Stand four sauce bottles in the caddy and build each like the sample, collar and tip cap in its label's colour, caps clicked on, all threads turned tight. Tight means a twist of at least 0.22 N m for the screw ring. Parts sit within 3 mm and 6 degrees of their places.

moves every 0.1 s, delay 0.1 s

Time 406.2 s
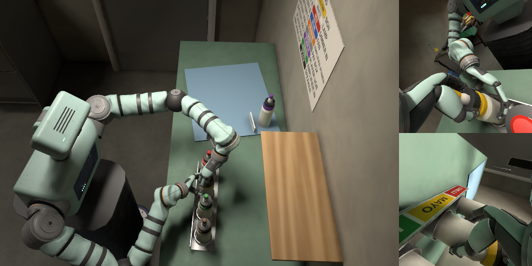C557 R509806381584553493509500600050t513507605i518570605m503570605e437795299 L510785381500600500561500579036t513486604i520437605m505437605e479752451

L498498498t500493499i500503499m500504499
Lt500501500i500499500m500499500
L498498499500496500500t500501500i499498500
L499498499500477500500t500501500i499498500m500498500
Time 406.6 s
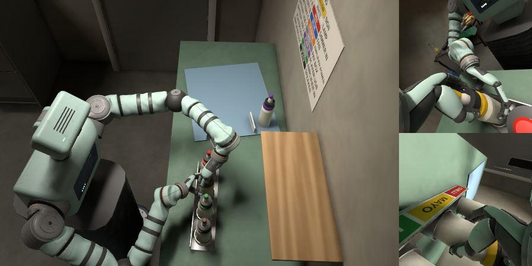C557 R509806381584553493508500600050t513507605i518570605m503570605e437795299 L510785380500600501558500581040t514489604i520436605m505436605e479752452

L499499500500458500500t500501500i500497500m500497500
L498499501500450500500t500504500i500494500m500494500e489491537
L498498501500448499500i500496500
L499498500500447499500t500502500i500497500
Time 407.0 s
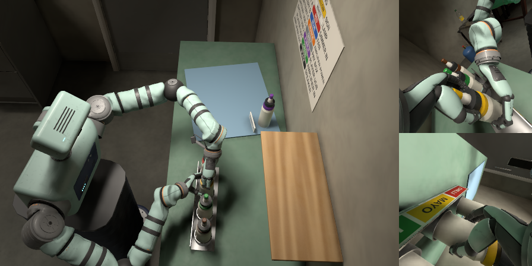C557 R509806382584553493508500600050t513507605i518570605m503570605e437796299 L510785381500600502491498600048t513492604i520431605m505431605e475748466

L499498499499447499500
L498498499499448499500t500499500
L498498499499448500500
L499498499500447499500
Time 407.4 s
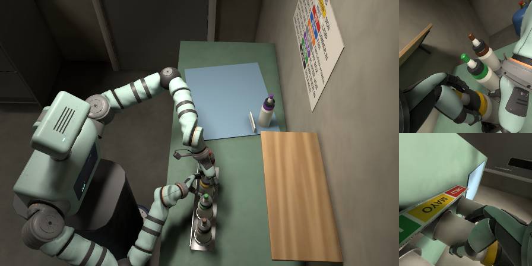C557 R509806381584553493508500600050t513507605i518570605m503570605e437795299 L510785380498600500422499563049t513492604i520430605m505430605e473737467

L499498499501447499500
L499498499501447499500
L499498499501447499500
L499498500501446499500
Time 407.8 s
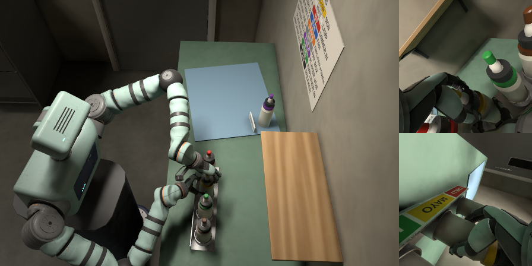C557 R509806381584553493508500600050t513507605i518570605m503570605e437795299 L510785380498600499401498487049t513492604i520430605m505430605e475726450

Rt504536491 L499498500502451499500
L499497500502469499500
hold
L499498501501498499500
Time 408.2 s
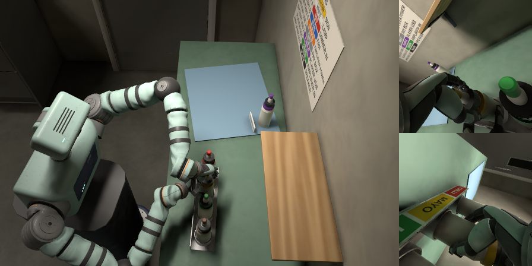C557 R509806381584553493508500600050t514507605i518570605m503570605e437795299 L510785380499600500418500443049t513492604i520430605m505430605e473719437

hold
hold
L499498501t499497500i500503500m500503500
Lt499495500i500505500m500505500
L500498501t500495500
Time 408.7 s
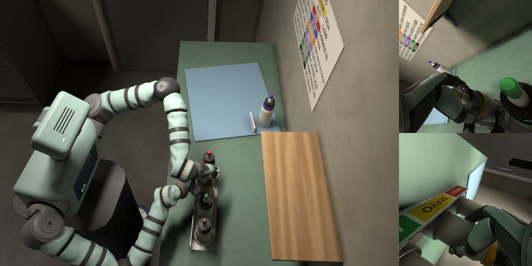C557 R509806381584553493508500600050t514507605i518570605m503570605e437795299 L510785380500600501418500443047t513490604i520431605m505431605e473719436

Lt500495500i500505500m500505500
Lt500501500i500505500m500505500
L498499500500504500500t500501500m501500500
L498499500500522500500t501491499m500504499
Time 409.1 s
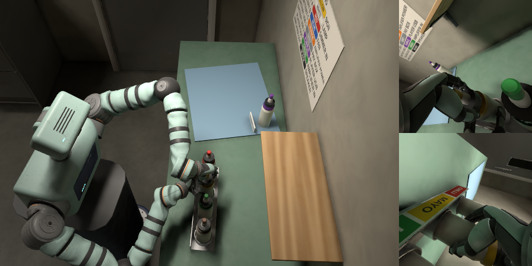C557 R509806381584553493508500600050t514507605i518570605m503570605e437795299 L510785381500600501417500445040t513489605i520437605m505436606e473719437

L499499501500542501500t501479497i500506499m500507498
L499499502499551501500t501474494i499509498m500511496
L499499501499552500500t501474493i499511497m500512496
L499499501499552499500
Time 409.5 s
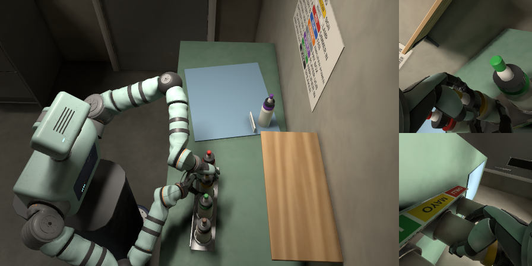C557 R509806381584553493508500600050t514507605i518570605m503570605e437795299 L510785381499600501400499502037t514485604i520436605m505436605e475730456

L499499500499553500500t500476494i499512498
L499498500500553500500
L500498500499552500500
L500499500499552500500
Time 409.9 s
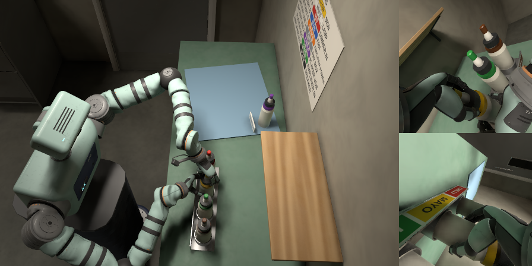C557 R509806381584553493508500600050t514507605i518570605m503570605e437795299 L509785381499600502432498573036t514485604i520436605m505436605e473741469

L500499500499552500500
L500498500499552501500
L500499499499552501500
L499499498499553501500
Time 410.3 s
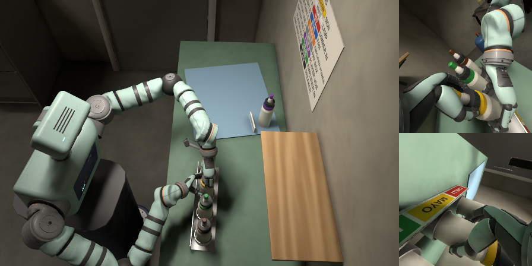C557 R509806382584553493509500600050t513507605i518570605m503570605e437795299 L510785381500600501504499600036t514485604i520436605m505436605e476750463

L498498498499549500500
L498498498499530500500
L498498499500511500500
hold
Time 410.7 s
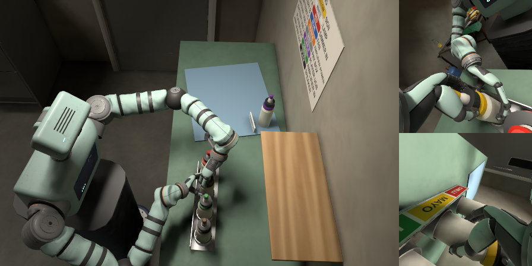C557 R509806381584553493509500600050t513507605i518570605m503570605e437795299 L510785381500600500557500582036t513485604i520437605m505436605e479752453

hold
hold
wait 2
L499498499
hold
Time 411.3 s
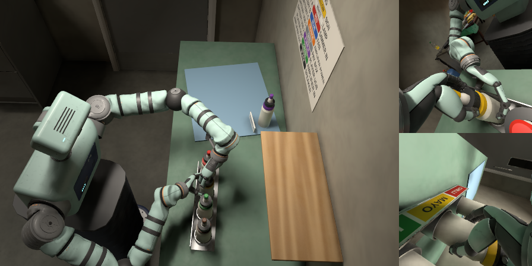C557 R509806381584553493509500600050t513507605i518570605m503570605e437795299 L510785381500600501558500581036t514485604i520437605m505436605e479752452

L498498499
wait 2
Lt499488498i499506499m500506499
Lt500501500i500501500m500501500
L498498499i500499500m500499500
L498498499499496500500t500501500i500498500m500498500
L499498499500478500500t500501500i500497500m500497500
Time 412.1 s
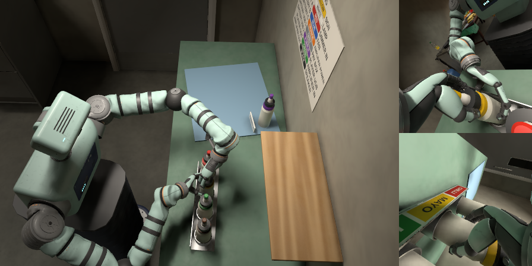C557 R509806381584553493508500600050t514507605i518570605m503570605e437795299 L510785380500600500556500583041t514488605i520435605m506435605e479752453

L499499500500458500500t500502500i500497500m500497500e491496533
L499499501500450500500t500505500i500496500m500496500
L498498501499448500500t499504500
L498498500499448500500t499502500
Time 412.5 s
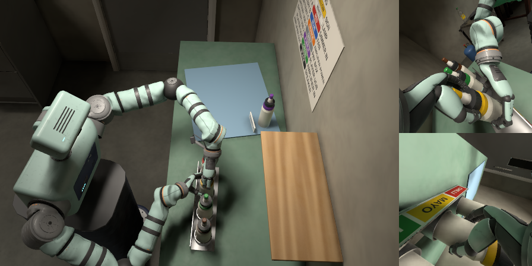C557 R509806382584553493508500600050t513507605i518570605m503570605e437795299 L510785381499600501478499598049t513493605i520431605m506430605e474747467

L498498499499448500500t499500500i500499500
Rt502536491 L499499499500448500500t500499500
L499498499500449499500
L499498499500448499500
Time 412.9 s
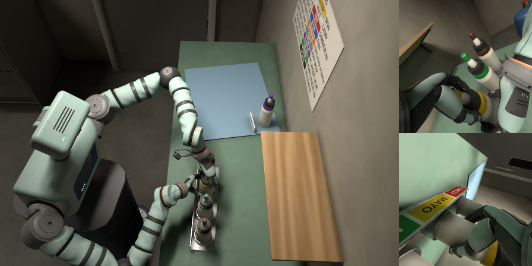C557 R509806381584553493508500600050t513507605i518570605m503570605e437795299 L510785381499600500421499562049t513492605i520430605m506430605e473736467

L499498499500448499500
L499498499501448499500
Re501499500 L499498499501448500500e503471450
L499498499502447500500
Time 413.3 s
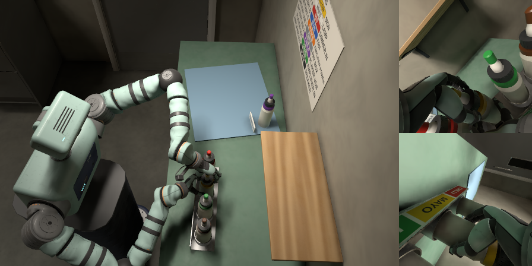C557 R509806381584553493508500600050t513507605i518570605m503570605e437795299 L510786380498600498401498487049t513492605i520430605m506430605e475725450

L499497500502451499500
L499496500502470499500
hold
L499498501501498500500
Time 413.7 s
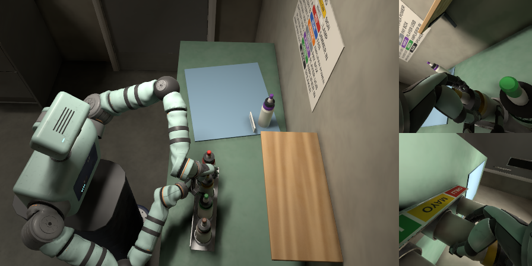C557 R509806381584553493508500600050t513507605i518570605m503570605e437795299 L510785380499600500418499443049t513492605i520430605m506430605e473718437

hold
hold
hold
hold
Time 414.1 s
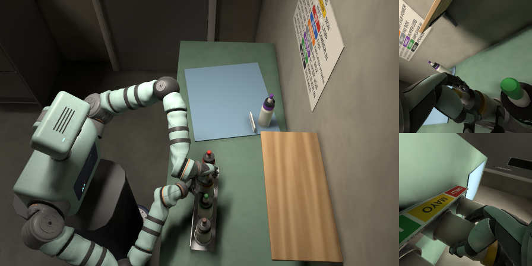C557 R509806381584553493508500600050t513507605i518570605m503570605e437795299 L510785380499600500418499443049t513492605i520430605m506430605e473718436

hold
L499499501
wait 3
L498499500500500499500t500495500i500505500m500505500
hold
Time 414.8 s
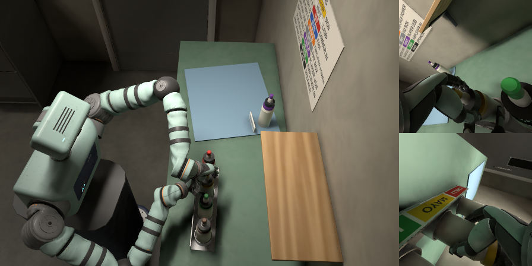C557 R509806381584553493508500600050t513507605i518570605m503570605e437795299 L510785381500600500418500443047t513491605i520431605m506431605e473718436

Li500505500m500505500
Lt500496500i500505500m500505500
Lt500496500i500505500m500501500
L499499500500504500500t500491499m500504499
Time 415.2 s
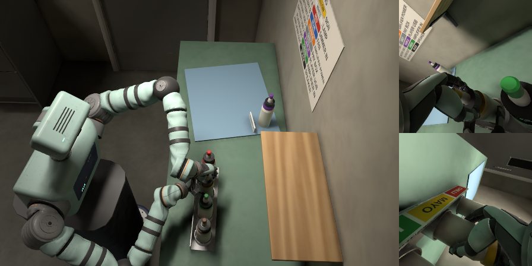C557 R509806381584553493508500600050t513507605i518570605m503570605e437795299 L510785381500600500418500443039t513488605i520436606m506435606e473718436

L499499500500522500500t501481496i499508498m500509497
L499499501500542500500t502474493i498512497m499513496
L499499502500550500500
L499499501499552500500t501474493i499514497m500514496
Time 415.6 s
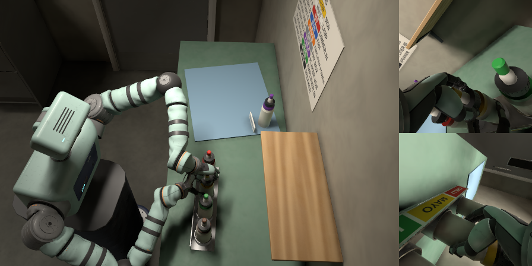C557 R509806381584553493508500600050t513507605i518570605m503570605e437795299 L510786381500600501400500502036t514485604i520436605m505436605e475725451

L499499500499552500500i499515497m500514496
L499499501500552500500
L499499501500553500500
L500499500499553500500
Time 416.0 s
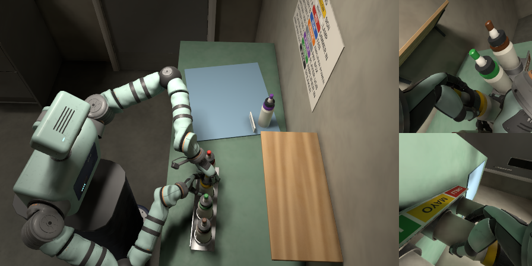C557 R509806381584553493508500600050t513507605i518570605m503570605e437795299 L509786381500600502425499566036t514485605i520437605m505436605e473737468

L500499500499552500500
L500499500499551500500
L500499499499552500500
L499499499499553501500
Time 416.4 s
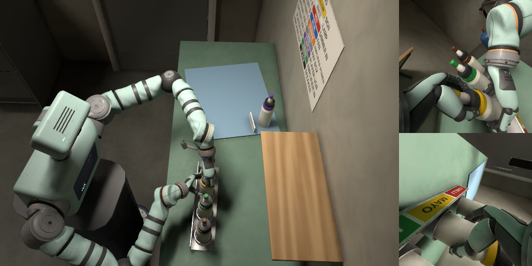C557 R509806382584553493509500600050t513507605i518570605m503570605e437795299 L510786381501600501495499600036t514485605i520437605m505436605e475747467

L498499499500553501500
L498499498500549500500
L499498498499530500500
L499498499500510500500
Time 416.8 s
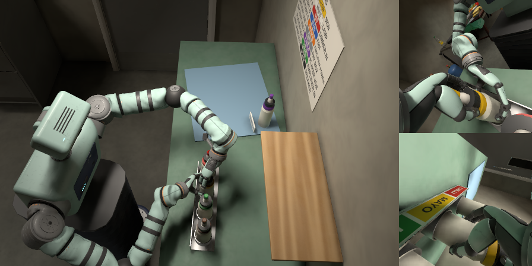C557 R509806381584553493509500600050t513507605i518570605m503570605e437795299 L510786381501600499557500582036t514485605i520437605m505436605e479751454

L498499500500502500500
hold
L498498499t500474493
Lt499480495i499510498m500510497
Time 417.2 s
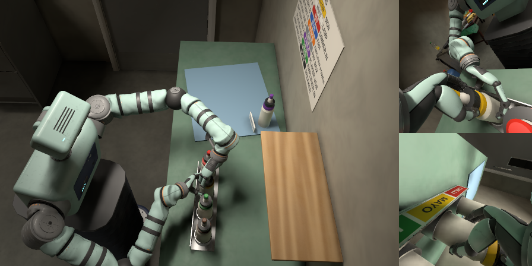C557 R509806381584553493509500600050t513507605i518570605m503570605e437795299 L510786381501600500558500581036t514486605i520437605m505436605e479751453

L498498498501500501500t500493499i500504499m500504499
L498498498t500501500i500499500m500499500
Rt504536491 Li500498500
L498498499500497500500t500501500i500498500m500498500
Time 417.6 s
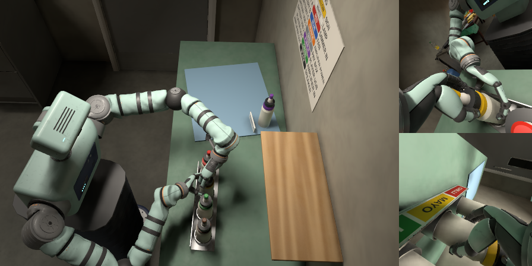C557 R509806381584553493508500600050t513507605i518570605m503570605e437795299 L510786380500600501558500581040t514488605i520436605m505435605e479751452

L499498499500478500500t500501500i500497500m500497500
L499499500500457500500t500505500i500495500m500494500
L499499501500449499500t499504500m500496500e489487535
L499498501500448499500
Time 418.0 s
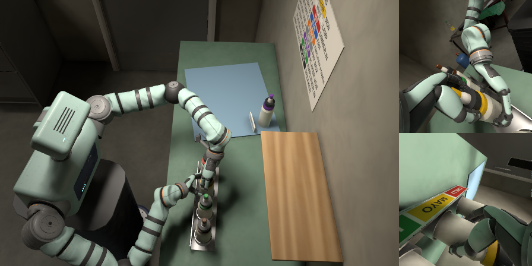C557 R509806381584553493508500600050t514507605i518570605m503570605e437795299 L510786380500600502508498600048t513492605i520431605m505430605e476748464

L498497500499447499500t499500500
L498498499499447499500
L498498499499448499500
L499498499500447499500t500499500
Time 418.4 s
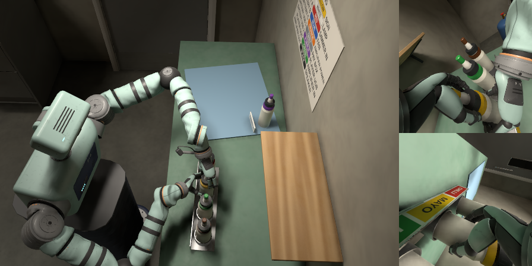C557 R509806381584553493508500600050t514507605i518570605m503570605e437795299 L509786381499600501427498568049t513492605i520430605m505430605e472736468

L499497499500447499500
L499497499500447499500
L499498499501447499500
L499498499501447499500
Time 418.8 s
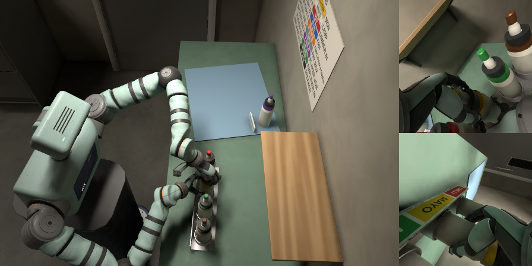C557 R509806381584553493508500600050t514507605i518570605m503570605e437795299 L509786380498600500400498504049t513492605i520430605m505430605e474726454

L499497499502447499500
L499497500502451499500
L499497500502469498500
L499497500
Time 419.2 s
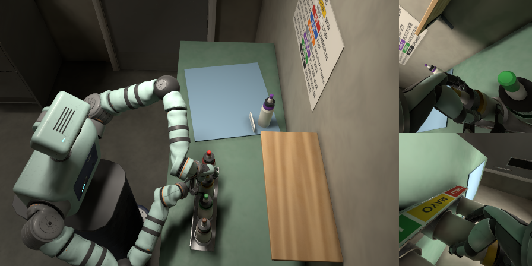C557 R509806381584553493508500600050t514507605i518570605m503570605e437795299 L510786380499600500419500442049t513492605i520430605m505430605e472717435

hold
L499498501500500500500
Lt500498500i500503500m500503500
L500498501t500495500i500505500m500505500
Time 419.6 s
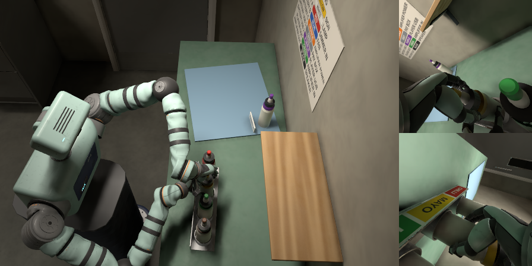C557 R509806381584553493508500600050t514507605i518570605m503570605e437795299 L510786380500600500420500441048t513491605i520431605m505431605e472717434

L500498502i500505500m500505500
Lt500495500i500505500m500505500
L499499501t500501500i500505500m500505500
Li500505500m501500500
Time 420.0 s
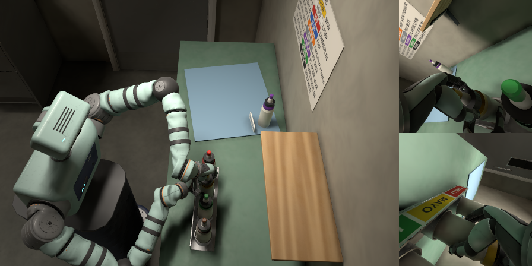C557 R509806381584553493508500600050t514507605i518570605m503570605e437795299 L510786381500600501420500441040t513489605i520436605m505436606e472717435

L499499500499503500500t501486498i499505499m500506498
L499499500499518500500t502470493i498511498m500512496
Rt502536491 L499499500500533500500t503466490i498514497m499515495
L499499501500540500500t501472492i499513497m500513496
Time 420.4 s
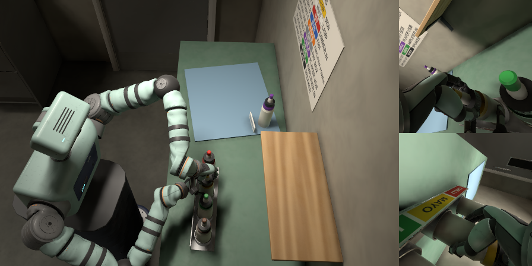C557 R509806381584553493508500600050t514507605i518570605m503570605e437795299 L510786381499600500407500463036t514486605i520437605m505437605e474720443

L499499501500542500500t501469490i499515496m500515495
L499499500499542499500t502466488i498517495m500517494
L499499500499542500500t502465487i498518495
L499499501500542500500
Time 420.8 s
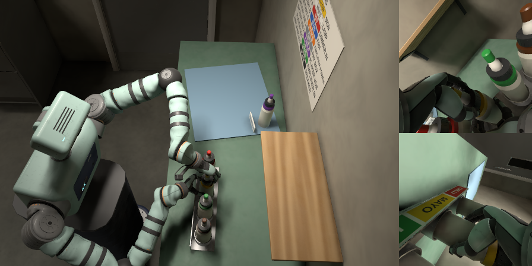C557 R509806381584553493508500600050t513507605i518570605m503570605e437795299 L510786381499600500403499526036t514485604i520437605m505437605e474730460

L499499501499539499500
L500498500499524499500
hold
Lt501468489i498516496m499516495
